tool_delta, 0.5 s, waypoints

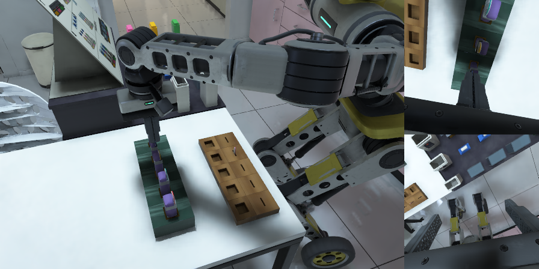R 35 210 844, 0 100 0, -2 0 100, 110. L -112 432 480, 1 100 1, -95 1 -32, 1. Base. Camera 541, -1 67 75, 100 1 0

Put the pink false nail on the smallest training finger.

R500500500 L500500500499500500514 B500500500
